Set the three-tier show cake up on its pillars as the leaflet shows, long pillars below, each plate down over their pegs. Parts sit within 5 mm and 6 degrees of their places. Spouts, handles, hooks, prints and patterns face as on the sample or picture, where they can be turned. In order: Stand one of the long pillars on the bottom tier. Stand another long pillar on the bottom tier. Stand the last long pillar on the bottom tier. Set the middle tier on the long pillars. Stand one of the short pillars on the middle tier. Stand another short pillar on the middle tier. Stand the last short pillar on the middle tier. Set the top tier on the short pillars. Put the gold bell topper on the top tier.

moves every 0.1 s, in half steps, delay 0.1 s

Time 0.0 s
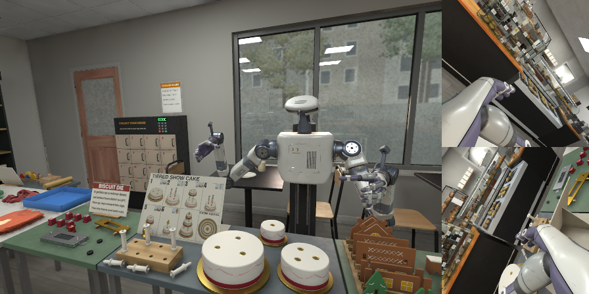C509 R486553537528512405407528476096t515488623i521606624m504606625r487607622l472604602e512617617 L610566430400502494494494600096t515512623i521394624m504394625r487393622l472396602e684632499

hold
L511502506
L530504515
L557506527
L582508536
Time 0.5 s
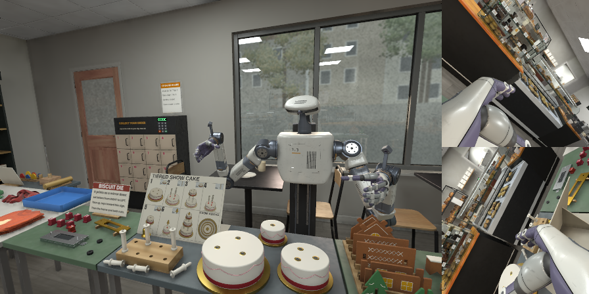C509 R486553537528512405407528476096t515488623i521606624m504606625r487607622l472604602e512617617 L616567433400503494494494600096t515512623i521394624m504394625r487393622l472396602e689633502

L595510544
L600512547
L602512549
L602512547
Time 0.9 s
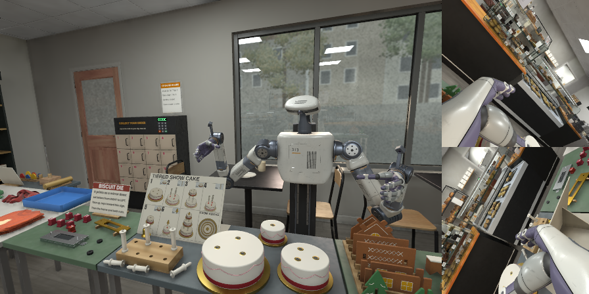C509 R486553537528512405407528476096t515488623i521606624m504606625r487607622l472604602e512617617 L638569442400503494494494600096t515512623i521394624m504394625r487393622l472396602e705634516

L602512547e545504577
L602512547e531506575
L602512547e522504572
L604512548e516502567
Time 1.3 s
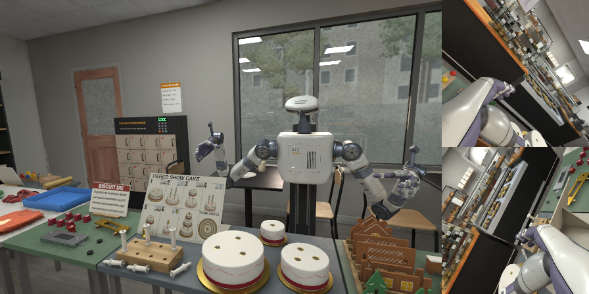C509 R486553537528512405407528476096t515488623i521606624m504606625r487607622l472604602e511617617 L659572452400503494494494600096t515512623i521394624m504394625r487393622l472396602e713635532

L606512548e509502560
L604512548
L604512548
L604514548
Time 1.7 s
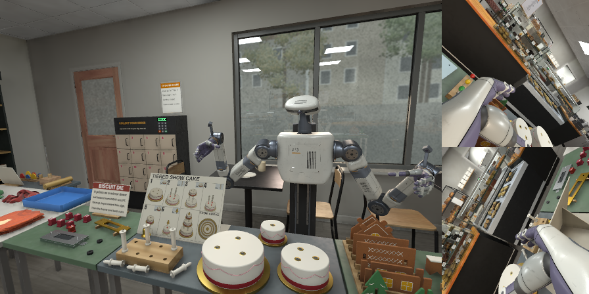C509 R486553537528512405407528476096t515488623i521606624m504606625r487607622l472604602e512617617 L681574462400503494494494600096t515512623i521394624m504394625r487393622l472396602e715635544

L604514548
L604514548
L604512548
L604512548
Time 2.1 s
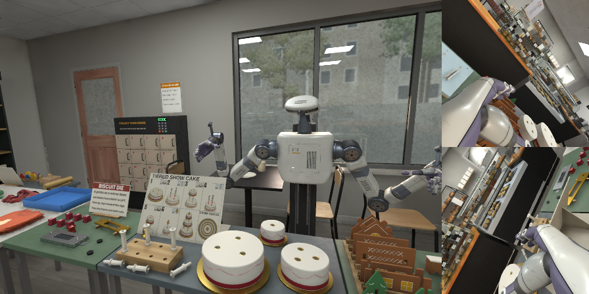C509 R486553537528512405407528476096t515488623i521606624m504606625r487607622l472604602e512617617 L704577473400503494494494600096t515512623i521394624m504394625r487393622l472396602e718633550

L604514548
L604514548
L602514546
L598512545e537468522
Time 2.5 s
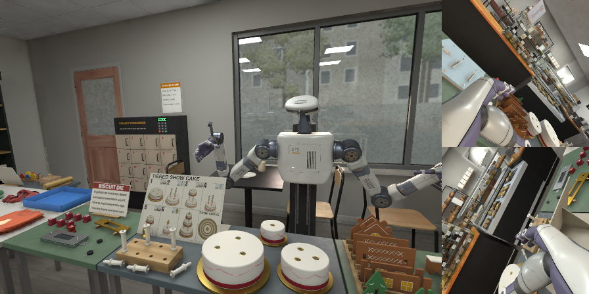C509 R486553537528512405407528476096t515488623i521606624m504606625r487607622l472604602e512617617 L725579483400503494494494600096t515512623i521394624m504394625r487393622l472396602e724629554

L579510538e536466530
L559508527e530468531
L532504515e519478521
L513502506
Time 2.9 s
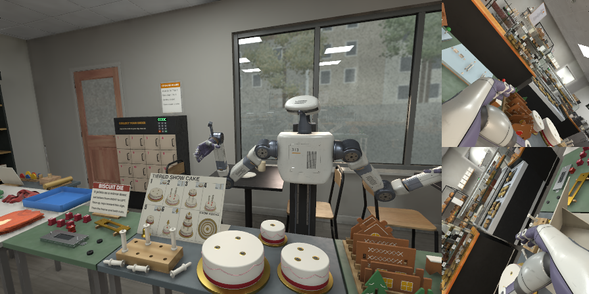C509 R486553537528512405407528476096t515488623i521606624m504606625r487607622l472604602e511617617 L739581489400503494494494600096t515512623i521394624m504394625r487393622l472396602e730622559

hold
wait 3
Li501500500r500511501l500502501
Li502500500m501500500r500542494l502524507
Li502500500m502500500r502563467l506554496
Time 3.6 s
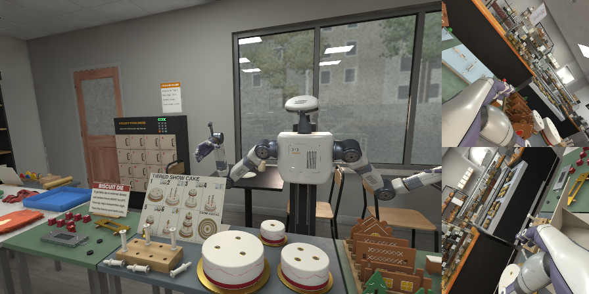C509 R486553537528512405407528476096t515488623i521606624m504606625r487607622l472604602e511617617 L739581489400503494494494600096t515512623i522395624m504394625r487401622l472398603e730622560

Lm502500500r503550448l507560468
Ll505537455
Ll501510466
Ll500500486
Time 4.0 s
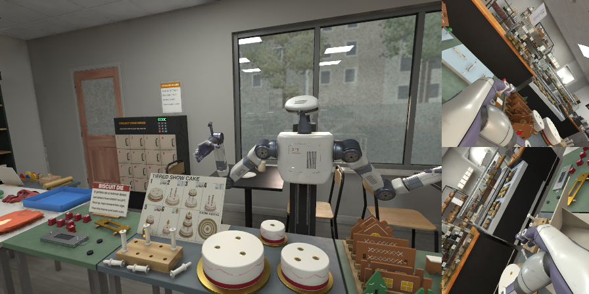C509 R486553537528512405407528476096t515488623i521606624m504606625r487607622l472604602e511617617 L739581489400503494494494600096t515512623i523394624m506394625r490461572l479462570e730622560

Lr500499495l500499494
R500494500 L500496500
R500482500e500482500 L500482500r500500498e500482500
R500466500e502466500 L500464500r500500499e500464500
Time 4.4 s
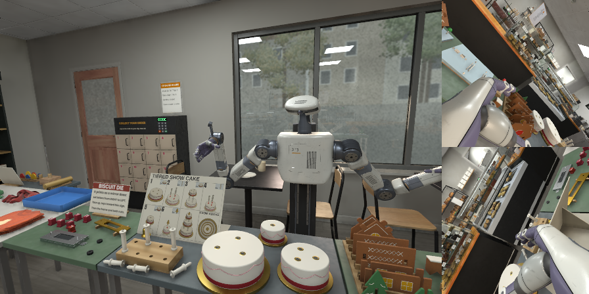C509 R486552537528512405407528476096t515488623i521606624m504606625r487607622l472604602e511616617 L739580489400502494494494600096t515512623i523394624m506394625r490460567l479461560e731621559

R500454500e498454500 L500452500e502454500
R500448500e492450499 L500450500e504454501
R500452500e494452499 L500452500e502456500
R500460500e500458500 L500458500e500458500
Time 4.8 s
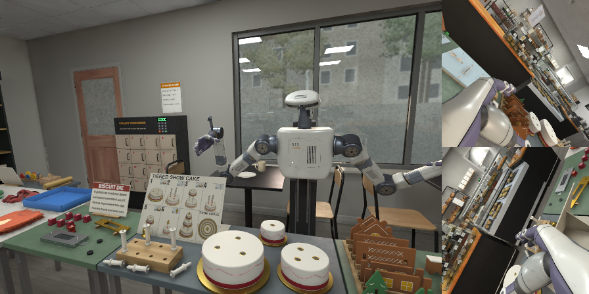C509 R486542537528512405407528476096t515488623i521606624m504606625r487607622l472604602e510605617 L739570489400503494494494600096t515512623i523394624m506394625r490460566l479461560e731611559

R500462500e502460500 L500460500e500460500
R500462500e502462500 L500462500e498460500
R500472500e512470500 L500472500e494464501
R500488500
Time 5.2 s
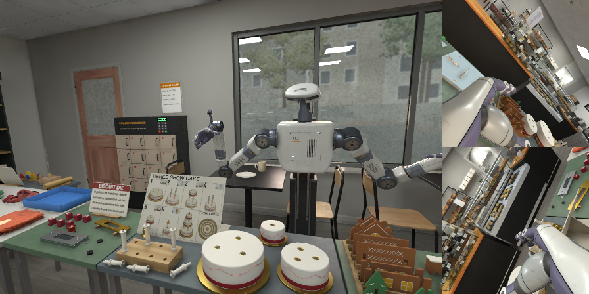C509 R486534537528512405407528476096t515488623i521606624m504606625r487607622l472604602e511598617 L739562489400503494494494600096t515512623i523394624m506394625r490460566l479461560e731603559

hold
R500500500
hold
hold
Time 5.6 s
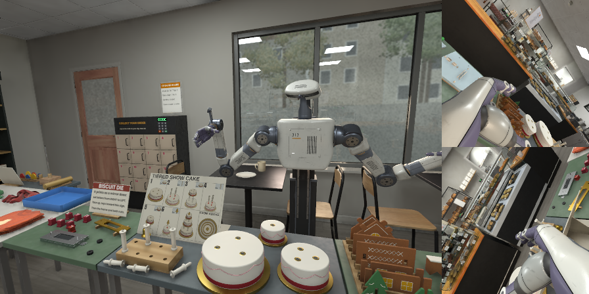C509 R486533537528512405407528476096t515488623i521606624m504606625r487607622l472604602e512597617 L739561489400502494494494600096t515512623i523394624m506394625r490460566l479461560e730602560

B500499499
B500494496
B500486490
B500476483
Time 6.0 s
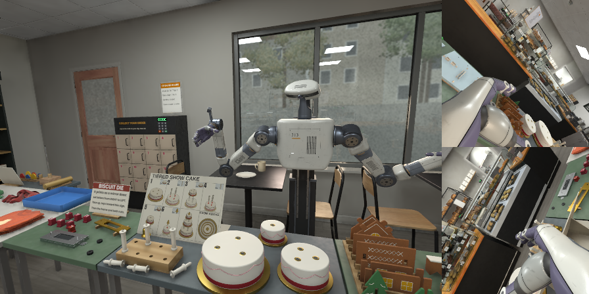C509 R484533539527512404407528477096t515488623i521606624m504606625r487607622l472604602e510597620 L736562488400502495495494600096t515512623i523394624m506394625r490460566l479461560e728602559

B500466475
B501457469
B503450464
B504443460
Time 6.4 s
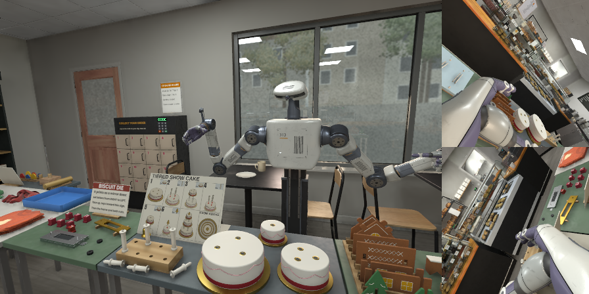C509 R464533557518512402405528485096t515488623i521606624m504606625r487607622l472604602e497597635 L711561484400502504504494600096t515512623i523394624m506394625r490460566l479461560e709602555

B506438456
B509435453
B511433452
B514432451
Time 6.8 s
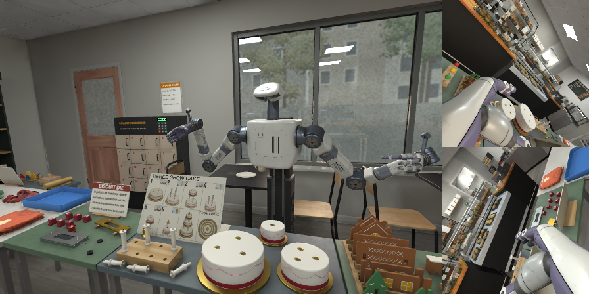C509 R434533586505512401404528499096t515488623i521606624m504606625r487607622l472604602e478597659 L669561480402503518518494598096t515512623i523394624m506394625r490460566l479461560e677602551

B516433451
B518437453
B519441456
B519446459
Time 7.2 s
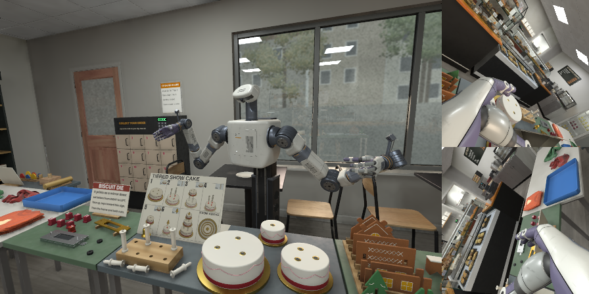C509 R407533616491512401405528512096t515488623i521606624m504606625r487607622l472604602e461597682 L624561478405503532532494595096t515512623i523394624m506394625r490460566l479461560e643602547

B519453463
B517461469
B514469475
B511478482
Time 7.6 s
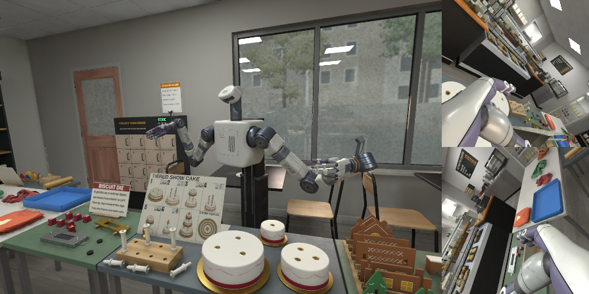C509 R390533637482512402406528521096t515488623i521606624m504606625r487607622l472604602e450597696 L593561478409503541541494591096t515512623i523394624m506394625r490460566l479461560e618602545

B508486488
hold
hold
hold
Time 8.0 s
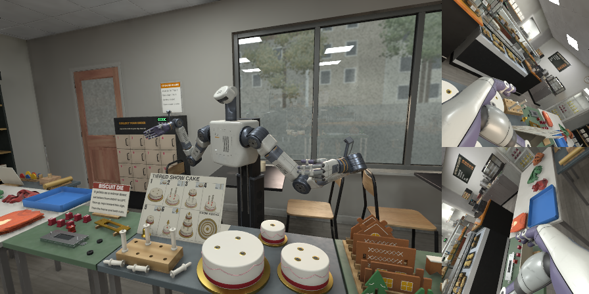C509 R387533641479512403407528523096t515488623i521606624m504606625r487607622l472604602e448597699 L586561478410503543542494590096t515512623i523394624m506394625r490460566l479461560e613602544

hold
hold
hold
L484498498497500493500t500489501i500515501m500512500
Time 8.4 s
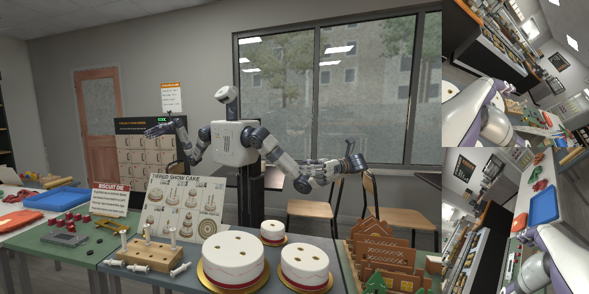C509 R387533641479512403407528523096t515488623i521606624m504606625r487607622l472604602e448597699 L587561478409503542542494590096t515512623i523394624m506394625r490460566l479461560e613602544

L468496495494500485500
L447490492489498476500t500486501i501512500m500512500
L429488487486498470500t500488500i501511500m500512500
L419488488485498467500t500488500i500512500m500512500
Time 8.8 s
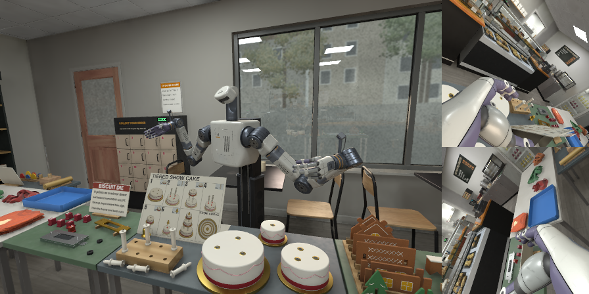C509 R387533641479512403407528523096t515488623i521606624m504606625r487607622l472604602e448597699 L576560476411520541541494591070t515496625i524412625m506410625r490460566l479461560e614600542

L415488487483498465500t500489500i500512500m500512500
L407496484483498465500t500489500i500510500m500512500
L397504483485498467500t500490500i500505500m500507500
L393516482488498474500t500497500i500504500m500505500
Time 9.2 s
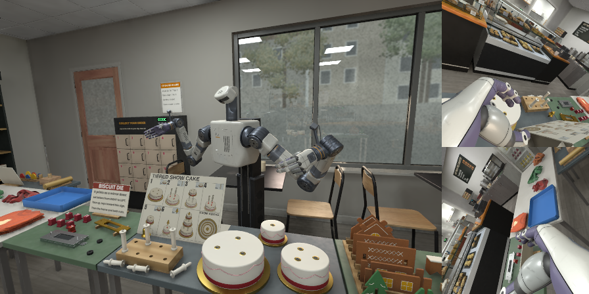C509 R387533641479512403407528523096t515488623i521606624m504606625r487607622l472604602e448597699 L557560473419546536539496592042t515483625i524426626m506424625r490460566l479461560e617596536

L391528484491498480500t500497500m500503500
L393538484492498485500t500498499i500503499m500502499
L397544483494496489500t501486497i499507498m500507498r500499498l500500498
L400546481495496491500t500496500i500502500m500502500r500499500l500500499
